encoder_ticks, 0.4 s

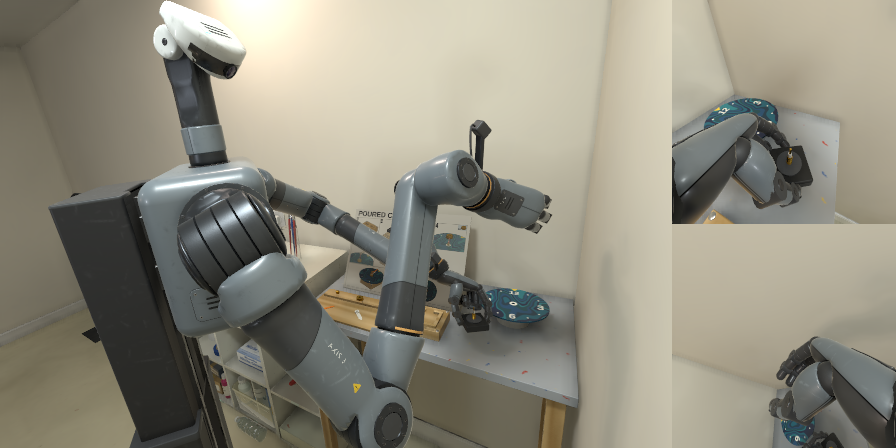R joints 20 13 -16 133 1 -87 120, 588 -122 413, 65 70 -28, 59 -71 -39, 28, tips 17 24 124, 25 68 125, 6 68 125, -15 69 121. L joints 48 46 -76 94 44 -26 78, 592 7 73, -16 -55 -82, -98 16 9, 32, tips 16 -13 123, 26 -79 125, 6 -45 63, -13 -42 57. Torso joints 778. Base. Camera 105 -595 592, 24 92 -30, 95 -28 -11
2280,2196,1863,3559,2059,1056,3408,28,17,24,124,25,68,125,6,68,125,-15,69,121,2596,2571,1183,3117,2548,1751,2930,32,16,-13,123,26,-79,125,6,-45,63,-13,-42,57,778,0,0,2048

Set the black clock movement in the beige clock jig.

2243,2202,1856,3491,2131,1110,3467,15,17,35,122,25,61,124,6,65,123,-15,66,121,2705,2667,1109,3128,3104,1793,2368,17,19,-33,120,24,-59,121,6,-45,63,-13,-41,58,778,0,0,2048
